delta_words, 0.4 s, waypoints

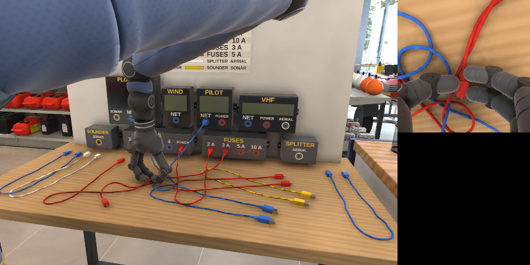R -153 408 854, 5 100 8, -86 1 52, 6, tips 0 -17 158, 15 9 159, -15 14 160. Base. Camera 413, 0 28 96, 100 0 0

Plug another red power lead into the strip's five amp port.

R left 6 up 32 near 10 close 6t500523486i500482488m500479489
